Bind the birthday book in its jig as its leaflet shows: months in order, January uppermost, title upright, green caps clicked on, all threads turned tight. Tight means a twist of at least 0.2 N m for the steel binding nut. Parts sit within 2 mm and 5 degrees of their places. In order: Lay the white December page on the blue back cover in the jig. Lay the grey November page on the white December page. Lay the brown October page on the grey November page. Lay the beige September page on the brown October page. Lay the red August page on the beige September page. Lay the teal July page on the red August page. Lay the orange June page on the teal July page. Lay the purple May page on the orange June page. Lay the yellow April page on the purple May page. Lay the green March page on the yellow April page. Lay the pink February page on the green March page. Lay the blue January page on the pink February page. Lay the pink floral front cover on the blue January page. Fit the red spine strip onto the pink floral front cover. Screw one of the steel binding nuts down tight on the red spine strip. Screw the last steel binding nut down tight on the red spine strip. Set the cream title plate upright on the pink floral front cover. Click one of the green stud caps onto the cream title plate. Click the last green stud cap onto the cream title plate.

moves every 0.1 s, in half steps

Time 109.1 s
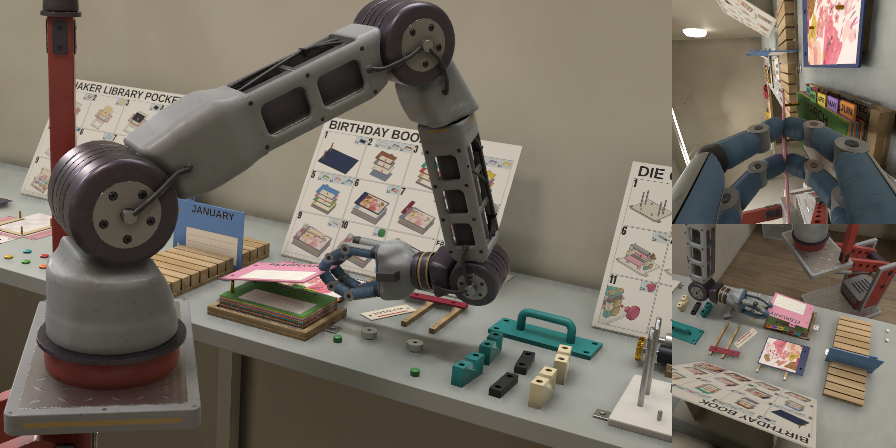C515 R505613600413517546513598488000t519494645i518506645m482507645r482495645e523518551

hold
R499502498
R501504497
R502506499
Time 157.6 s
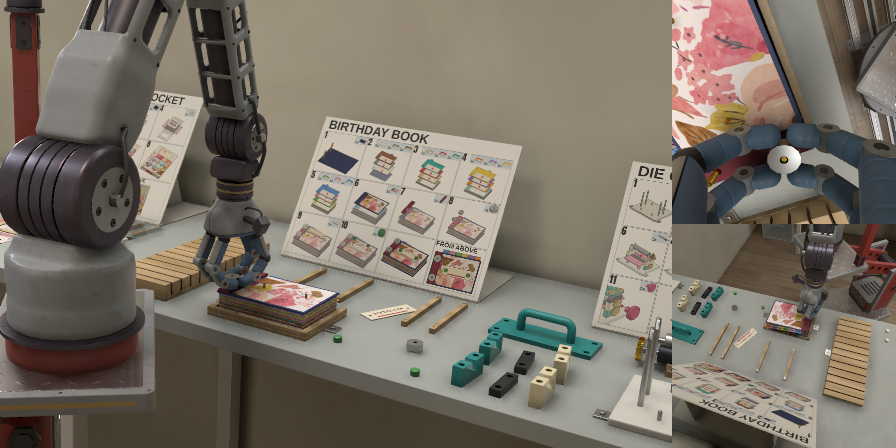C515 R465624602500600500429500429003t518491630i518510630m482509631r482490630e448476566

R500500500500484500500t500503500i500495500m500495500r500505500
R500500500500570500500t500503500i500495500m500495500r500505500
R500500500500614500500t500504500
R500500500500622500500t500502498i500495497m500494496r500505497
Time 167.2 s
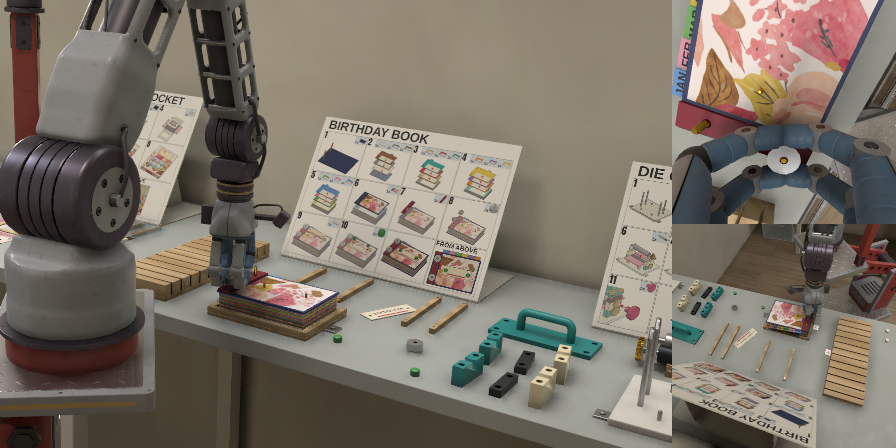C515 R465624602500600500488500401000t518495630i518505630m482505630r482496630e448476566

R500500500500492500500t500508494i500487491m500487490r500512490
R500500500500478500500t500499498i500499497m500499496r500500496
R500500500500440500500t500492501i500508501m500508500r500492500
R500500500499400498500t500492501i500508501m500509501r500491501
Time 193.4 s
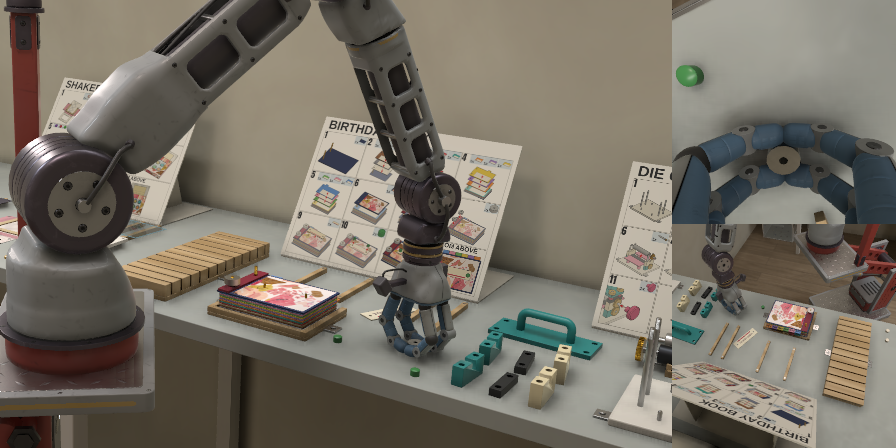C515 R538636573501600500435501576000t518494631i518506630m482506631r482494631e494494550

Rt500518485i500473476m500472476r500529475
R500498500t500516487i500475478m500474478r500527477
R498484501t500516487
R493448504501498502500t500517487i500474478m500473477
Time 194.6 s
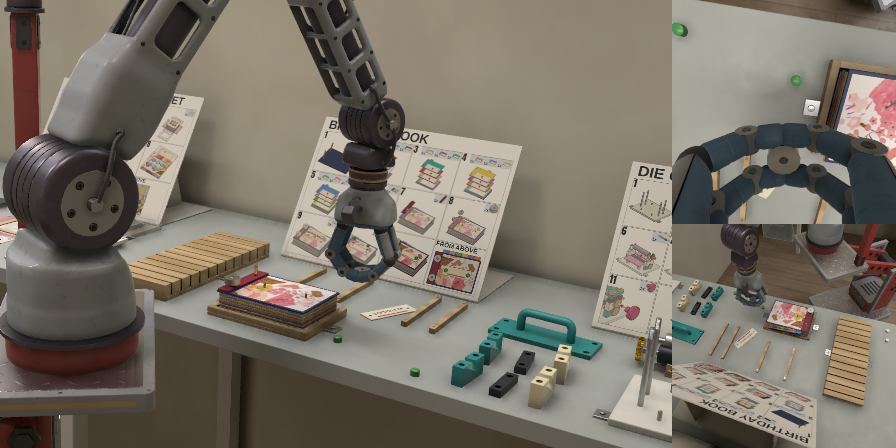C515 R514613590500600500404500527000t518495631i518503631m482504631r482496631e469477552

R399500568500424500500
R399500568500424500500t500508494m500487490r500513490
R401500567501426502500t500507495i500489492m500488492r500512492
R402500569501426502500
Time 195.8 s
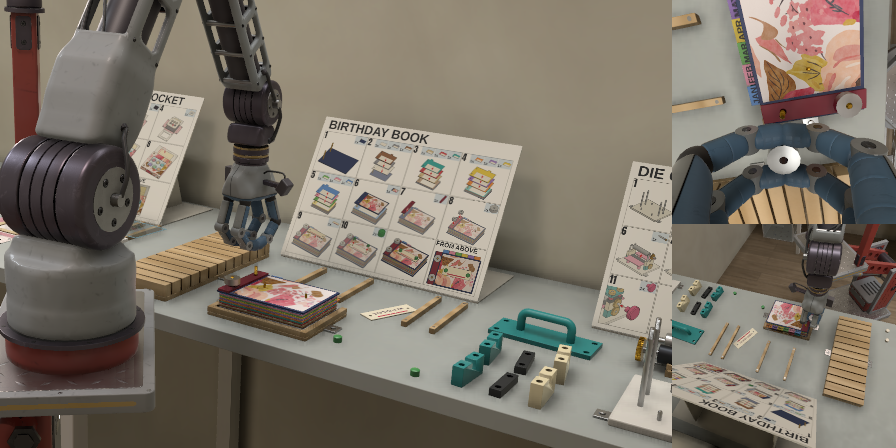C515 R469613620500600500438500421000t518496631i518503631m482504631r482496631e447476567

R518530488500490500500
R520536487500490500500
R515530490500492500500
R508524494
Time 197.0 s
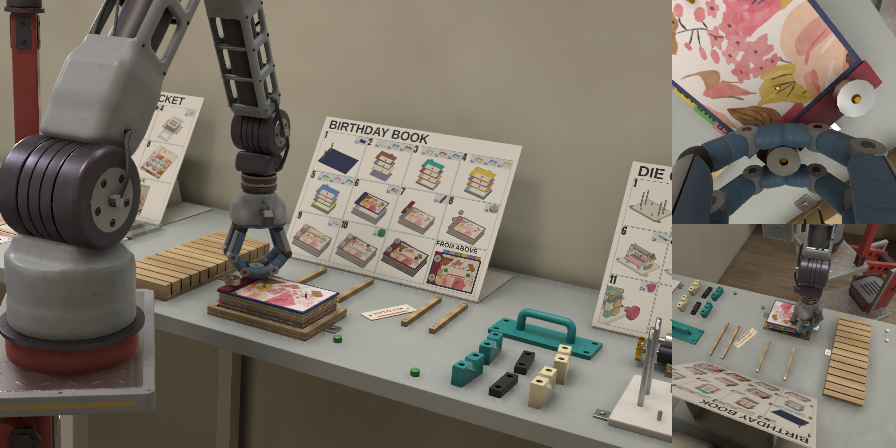C515 R473624617500600500402500482000t518496631i518503631m482504631r482497631e452481573

R500502500501622502500
R500502500501622502500r500528474
R500502500500624500500
R500502500500624500500t500505496i500492494m500491494r500508494
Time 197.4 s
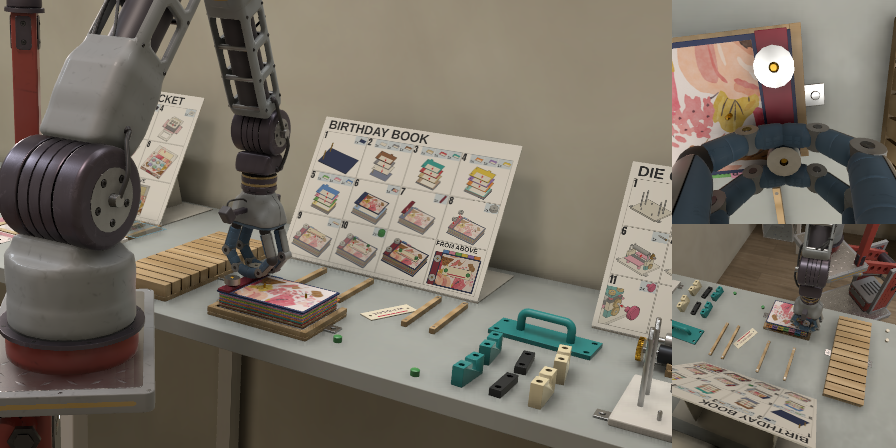C515 R473624617500600500424500565000t518496630i518503631m482504631r482497631e452481573

R500502500501624502500
R500502500501622502500t500518484i500473475m500472474r500528474
R500502500500622500500t500510493i500485489m500484488r500515488
R500502500498624501500i500486489
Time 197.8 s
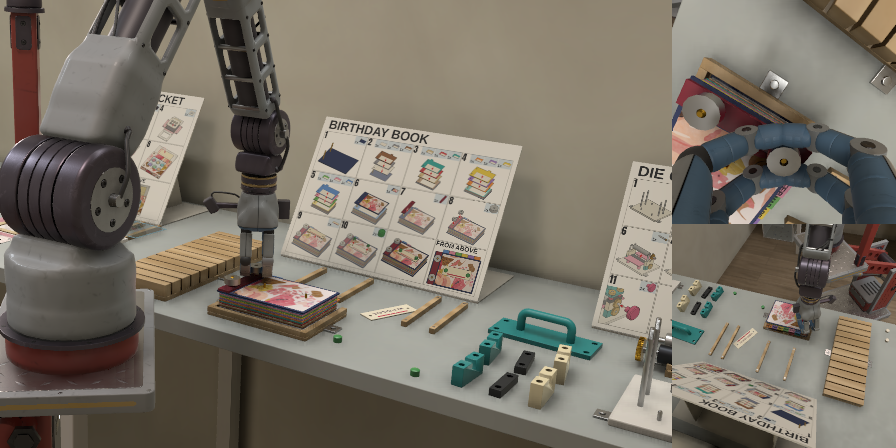C515 R473624617501600500503500600000t519495630i518503631m482504631r482497631e452481573

R500502500501624502500t500518485i500473476m500472475r500528475
R500502500501622502500
R499500498500622500500
R500500500500624500500r500528474
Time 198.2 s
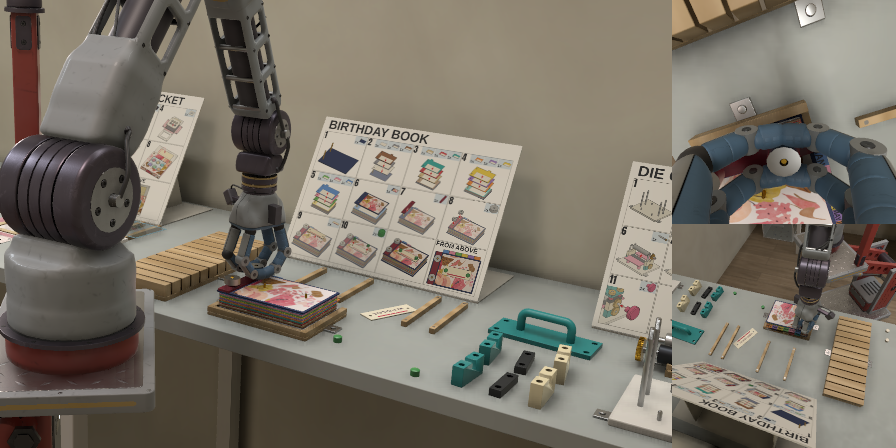C515 R473624617500600500580500560000t519495630i518503631m482505631r482497631e452482573

R500500500500624500500t500507495i500491493m500489492r500510492
R500502500501622502500t500505497i500494496m500492495r500507495
R500502500501622502500t500507496i500491494m500489493r500509493
R500500500500622500500t500511492i500485488m500483487r500516487
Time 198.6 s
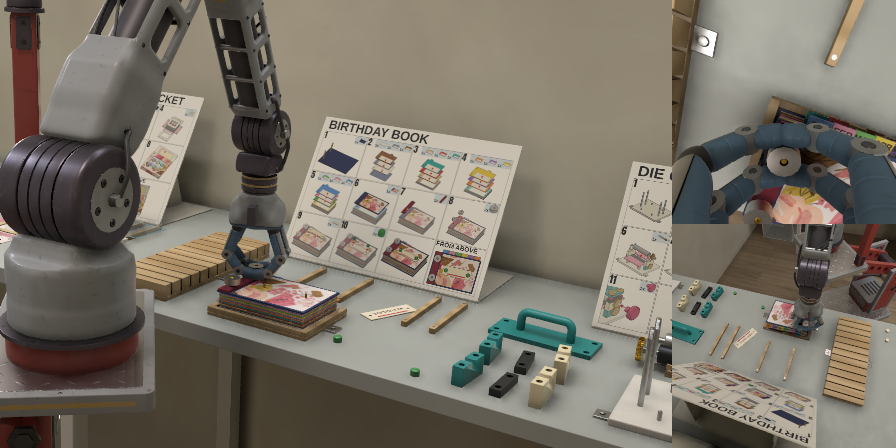C515 R473624617500600500597500474000t519495631i518503631m482505631r482496631e452482573

R500500500500622500500t500519484i500473475m500471474r500529474
R500502500500622500500
R500502500500622500500t500510493i500486490m500484489r500514489
R500500500500622500500t500518485i500473476m500471474r500528474
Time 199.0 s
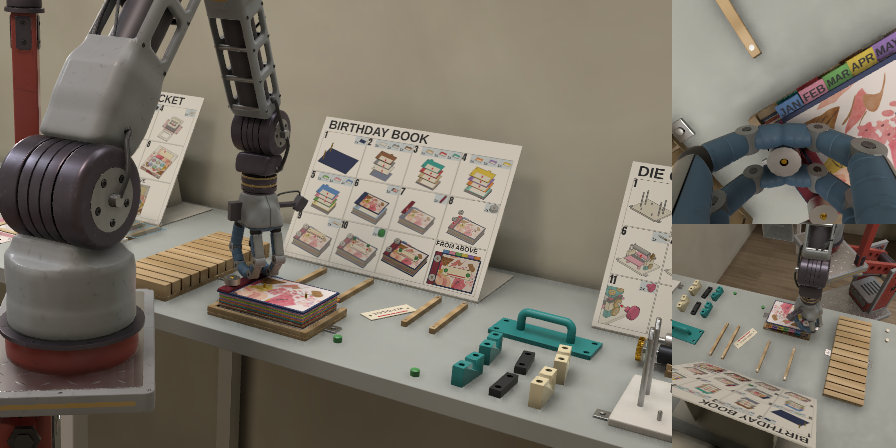C515 R473624617500600500541500409000t519496630i518504631m482505632r482497631e452482573

R500500500501614502500t500507495i500489492m500487491r500511491
R500502500500574500500t500518485i500472476m500471474r500528474
R500502500500528500500t500508495i500489492m500487491r500511491
Ri500488492r500512491
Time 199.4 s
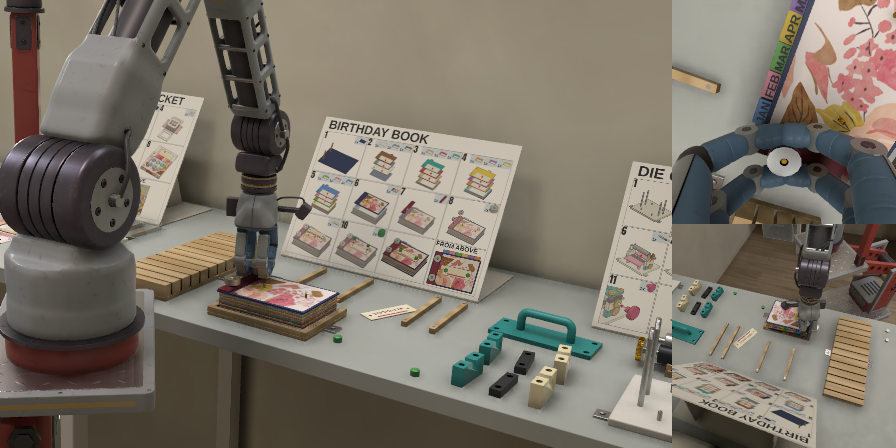C515 R473624617500600500487500401000t519496631i518503631m482505632r482497631e452482573

Rt500506496i500492494m500490493r500508493
R500500500500498500500t500507495i500490493m500489492r500510492
R500498500500492500500t500503496i500495495m500493494r500506494
R500496500500478500500t500496499i500503498m500502498r500497498
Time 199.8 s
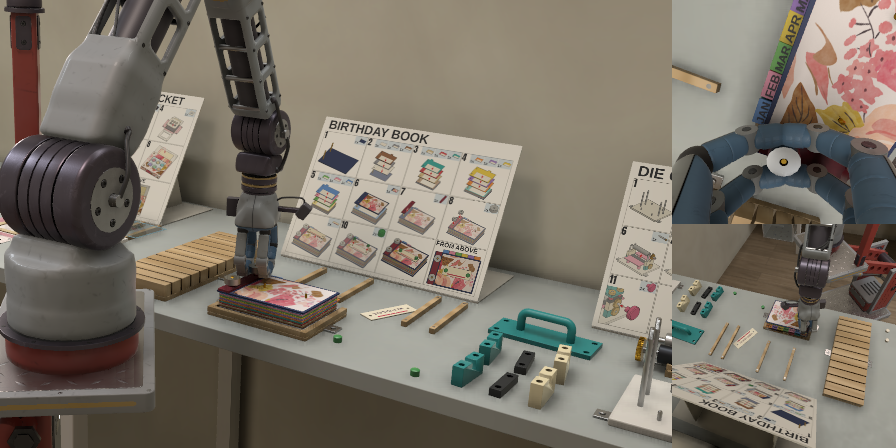C515 R473624617500600500488500401000t519496631i518503631m482504631r482496631e452482573

R500496500500440500500t500492500i500509500m500508499r500491499
R500496500500402500500t500491501i500510501m500509500r500491500
R500498500499382498500t500494501i500509501r500492501
R500500500499378498500r500496501
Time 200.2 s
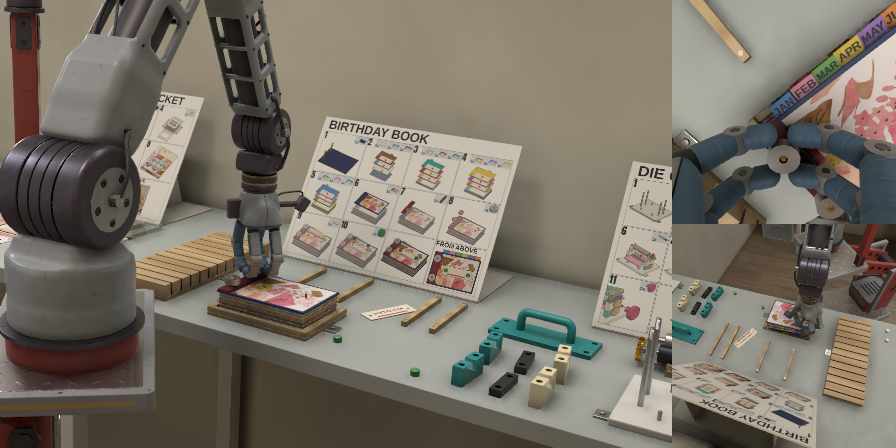C515 R473624617500600500549500413009t519487631i518512630m482512630r482488630e452481572

R500500500500378500500i500502500
R500500500500378500500
R500500500500380500500i500499500
R500500500500380500500
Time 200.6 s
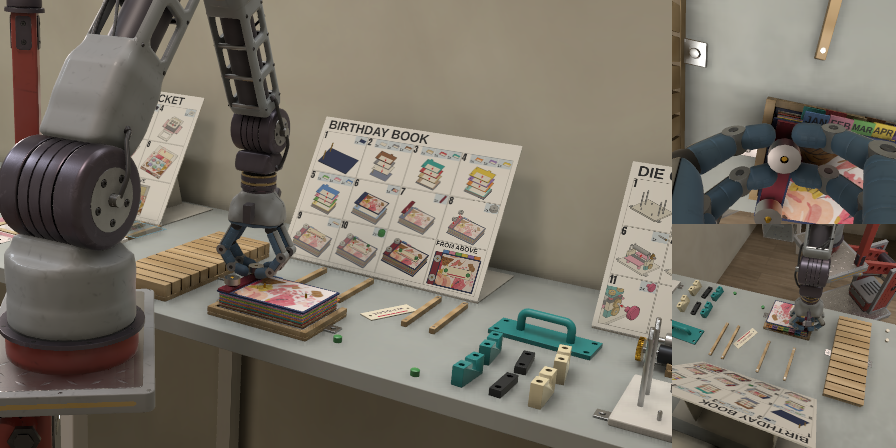C515 R473624617500600500596500473012t519486631i518514630m482513630r482486631e452481572

R500500500500378500500
R500500500500378500500
R500500500500378500500
R500500500500378500500
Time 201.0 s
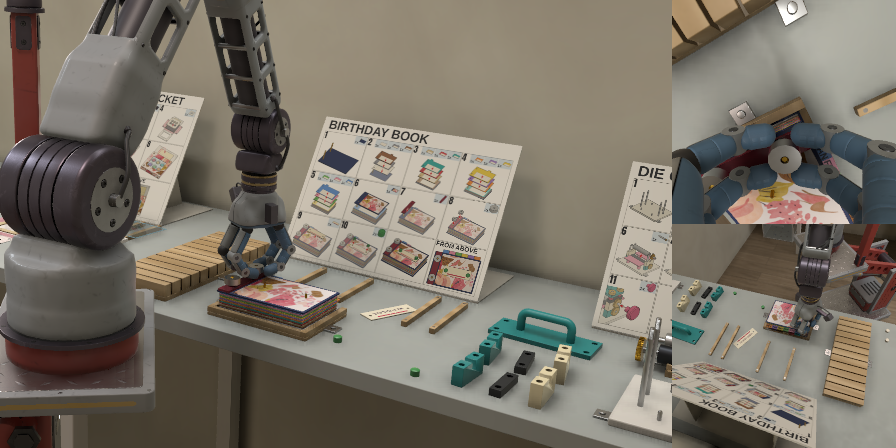C515 R473624617500600500575500566011t519486631i518513630m482513630r482486631e452481572

R500500500500378500500
R500500500500378500500
R500500500500378500500
R500500500499378498500
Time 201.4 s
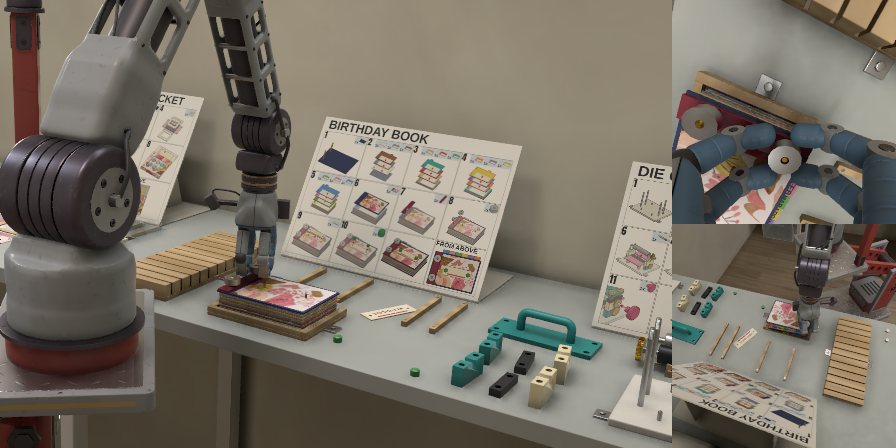C515 R473624617500600500495500600011t519486631i518513630m482513630r482486631e452481572

R500500500499380498500
R500500500500380500500
R500500500500378500500
R500500500500378500500
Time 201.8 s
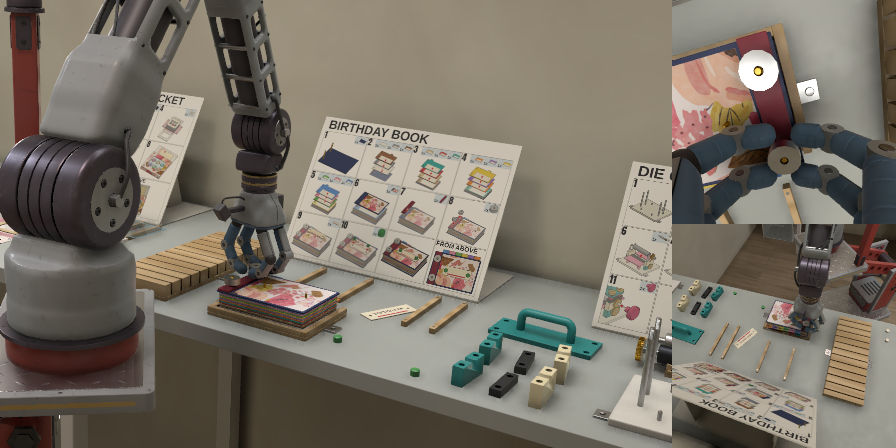C515 R473624617500600500420500559011t519486631i518513630m482513630r482486631e452481572

R500500500500378500500
R500500500500386500500
R500500500500428500500
hold
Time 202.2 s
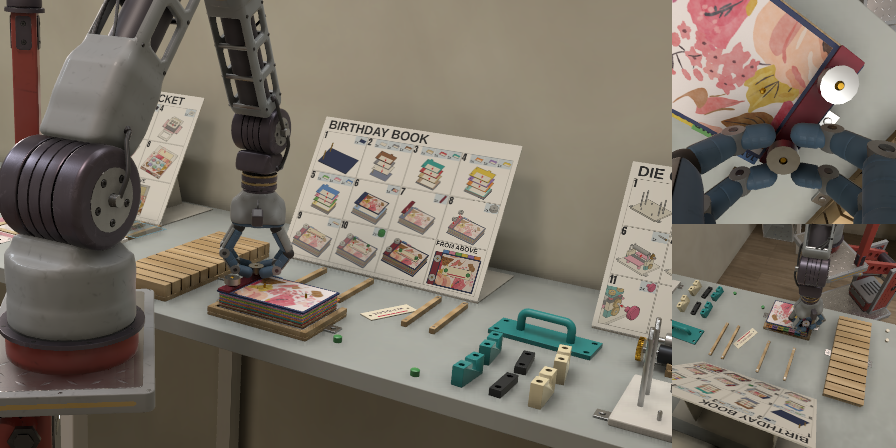C515 R473624617500600500401500489011t519486631i518513630m482513630r482486631e452481572

R500500500500496500500
hold
hold
R500500500502452499500t500502500i500499500m500498500r500502500
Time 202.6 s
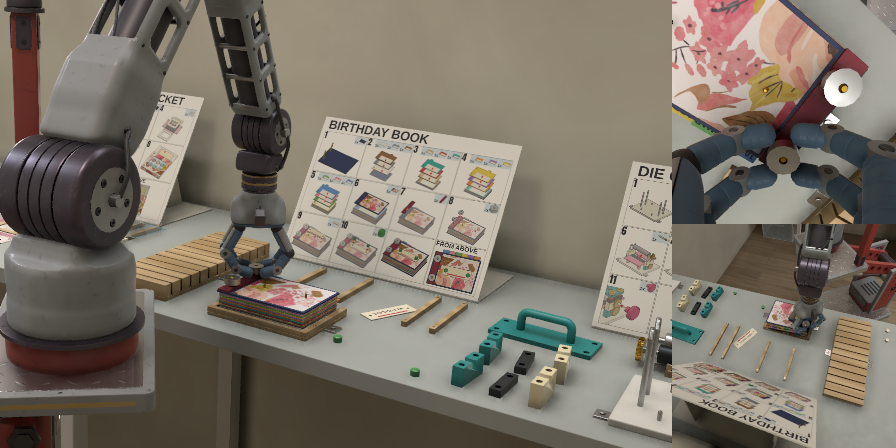C515 R473624617500600500401500483011t519486631i518513630m482513630r482486631e452481572

R500500500502402499500t500505500i500495500m500495500r500505500
R500500500499386498500
R500500500499404498500t500504500i500495500m500495500r500505500
R500500500500484500500t500504500i500495500m500495500r500505500
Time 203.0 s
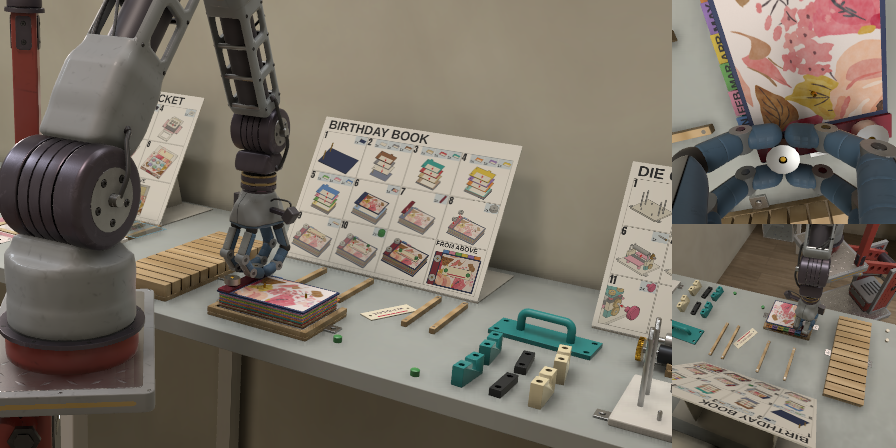C515 R473624617500600500436500423001t519492631i518508630m482508631r482491631e452481572

R500500500500570500500i500495500m500495500r500505500
R500500500500614500500t500504500
R500500500501622502500t500506495i500489493m500489493r500511493
R500500500501622502500t500513489i500480484m500479483r500521483
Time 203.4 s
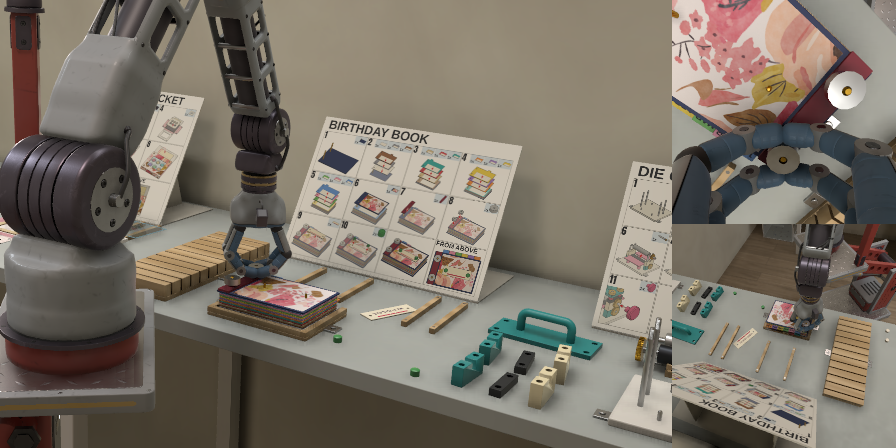C515 R473624617500600500402500482000t519494631i518506631m482506631r482494631e452481572

R500502500500622500500t500519484i500473476m500471475r500528475
R500500500500622500500i500474478m500472476r500527477
R500500500501622502500m500473477r500526478
R500500500501622502500
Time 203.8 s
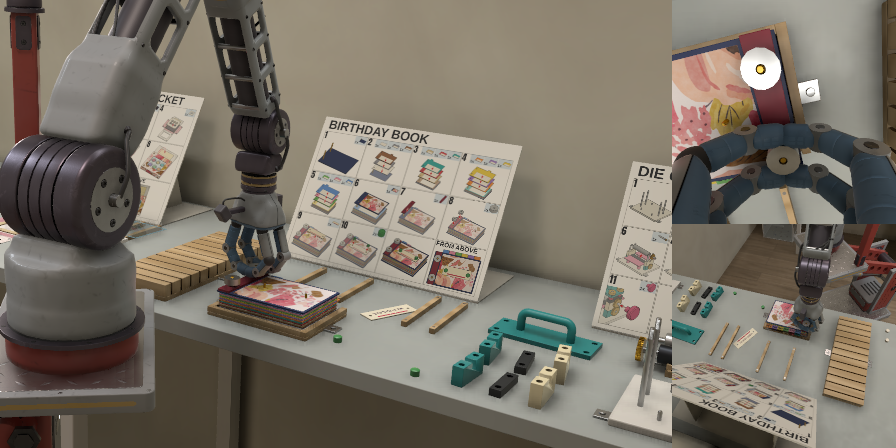C515 R473624617500600500432500573000t519495629i518505629m482505630r482495630e452481572

R500500500498622501500t499517487
R500498500498622501500
R500500500500622500500
R500500500502624499500
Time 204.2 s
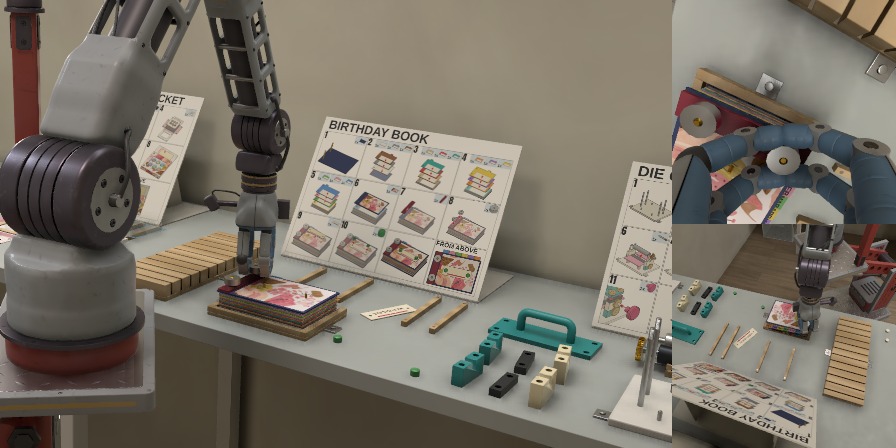C515 R473624617500600499503501600000t518495629i518505629m482505630r482495630e452481573

R500500500501624502500
R500500500501622502500
R500500500500622500500
R499498498500622500500
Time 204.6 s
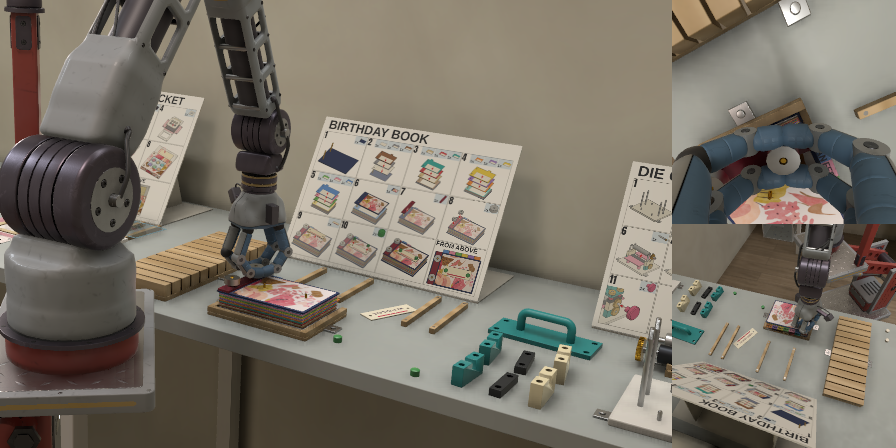C515 R473624617500600500580500560000t518495629i518505629m482505630r482495630e452481573

R500500500500622500500
R500500500500622500500
R500500500500622500500
R500500500500622500500
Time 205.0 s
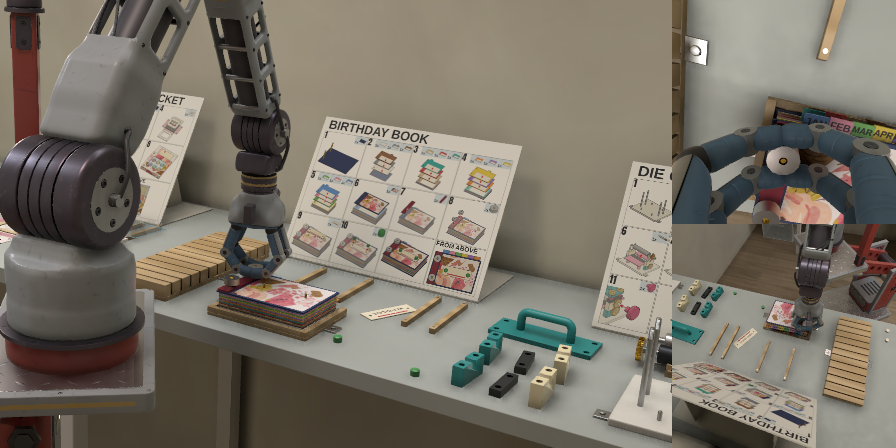C515 R473624617500600500593500464000t518495629i518505629m482505630r482495630e452481573

R500500500500622500500
R500500500500622500500
R500498500500622500500
R501498502500622500500
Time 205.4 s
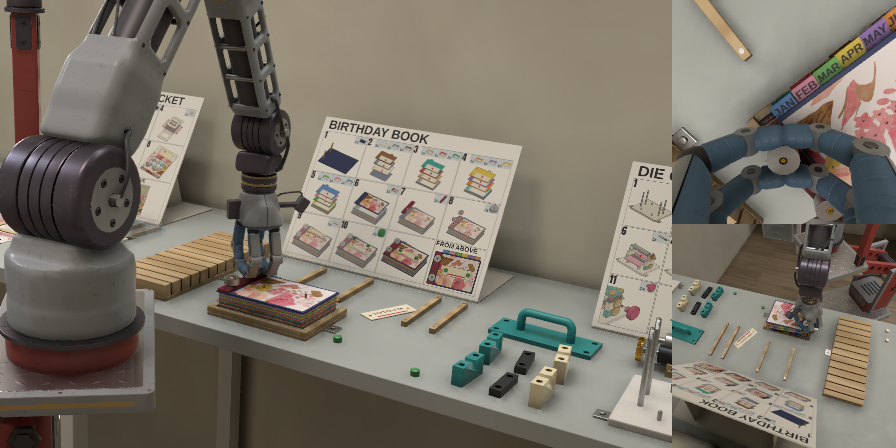C515 R473624617500600500531500405000t518495629i518504630m482505630r482495630e452481573

R501500502502614499500
R500500500502574499500
R500498500500528500500
Rt501516487i500476480m500474479r500524480
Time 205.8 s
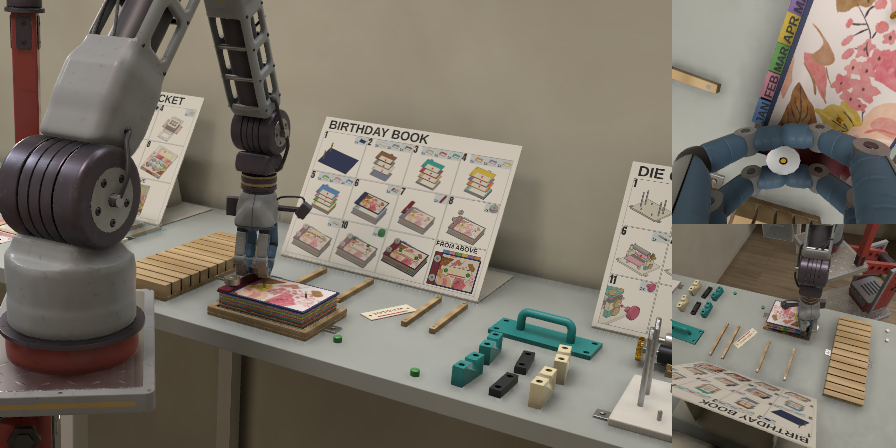C515 R473624617500600500487500401000t518495629i518504630m482505630r482495630e452481573

R500500500t501513490i500479484m500478483r500521484
Rt501512491i500481486m500480485r500519486
R500500500500492500500t500507494i500487491m500486490r500513491
R500500500500478500500t500499498i500499497m500498497r500501497
R500500500500440500500t500493501i500508501m500507501r500492501
